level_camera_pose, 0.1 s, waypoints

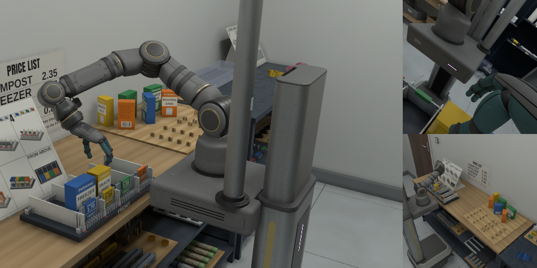R -250 580 1261, 13 97 20, 89 -2 -45, 51, tips 13 7 105, 18 71 106, 3 71 105. Base. Camera 757, 2 36 93, 100 -6 0
R437645565513597520589498455051t500500500i500500500m500500500 B500500500

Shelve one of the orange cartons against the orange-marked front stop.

Rt500499500 B500474500
